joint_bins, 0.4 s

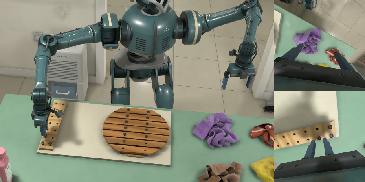R joints 102 71 -114 68 -81 79 -80, 462 -556 853, 0 0 -100, 97 -25 0, 27. L joints -30 129 32 100 122 -80 28, 437 338 1018, 0 0 -100, 0 100 0, 110. Torso joints 323. Base. Camera 1766 -457 2218, -73 18 -66, 18 98 6

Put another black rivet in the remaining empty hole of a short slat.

120 127 127 127 129 120 128 62 128 128 128 128 128 128 128 255 128 128 128 128
